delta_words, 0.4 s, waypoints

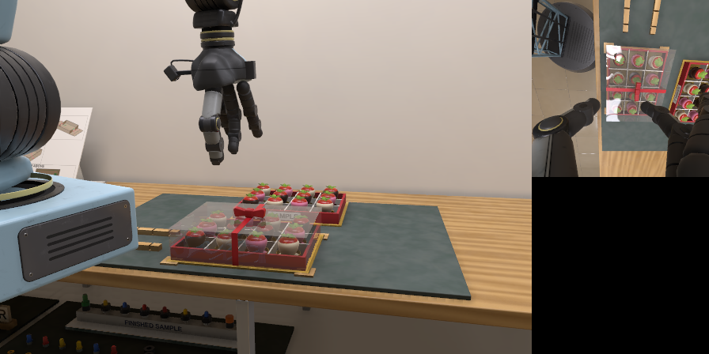R -77 124 861, 3 100 3, 24 -4 97, 69, tips 0 -47 176, 30 124 157, 0 46 178, -30 120 161. Camera 353, 0 21 98, 100 2 0

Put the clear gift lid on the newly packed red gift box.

R left 15 up 4 near 19 tipaway 0 open 2t500499500i500500500m500500500r500504496
